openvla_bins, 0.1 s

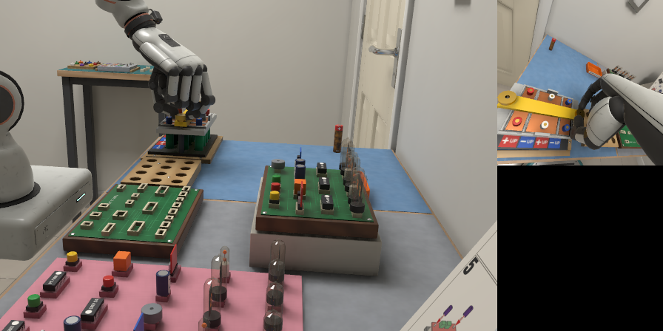R -143 -97 1104, -3 95 31, 91 16 -39, 6, tips 25 46 155, 27 86 157, 9 62 95, -14 58 85, -30 57 77. Base. Camera 338, 4 -95 -31

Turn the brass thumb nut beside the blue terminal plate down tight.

128 128 128 128 136 131 0 128 128 128 128 128 128 128 128 127 128 128 127 128 128 127 128 128 128
